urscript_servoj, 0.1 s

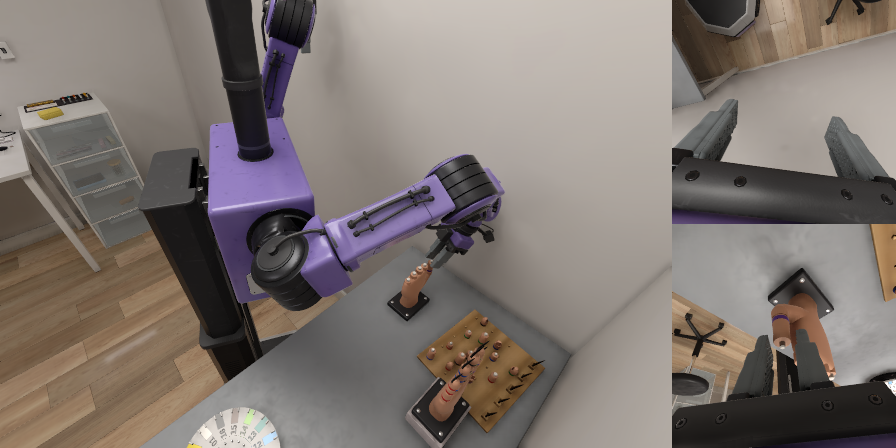R joints 114 0 30 72 137 82 12, 491 -69 151, -40 4 -92, -11 -99 0, 27. L joints 161 -17 -82 91 67 -128 -32, 250 500 597, 0 0 -100, 0 100 0, 94. Torso joints 786. Base. Camera 45 -566 816, 22 72 -66, 96 -28 1
servoj([1.9815, 0.0080, 0.5317, 1.2592, 2.3904, 1.4342, 0.2104]) # right
rq_move(182) # right
servoj([2.8063, -0.3001, -1.4348, 1.5966, 1.1763, -2.2290, -0.5533]) # left
rq_move(0) # left
set_torso([0.786])
set_base([0.000, 0.000, 0.0000])

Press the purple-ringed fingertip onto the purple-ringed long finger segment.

servoj([2.1480, 0.0438, 0.5321, 1.4282, 2.3147, 1.4227, 0.0270]) # right
rq_move(174) # right
servoj([2.8063, -0.3018, -1.4357, 1.6002, 1.1748, -2.2262, -0.5566]) # left
set_base([0.000, 0.000, 0.0002])
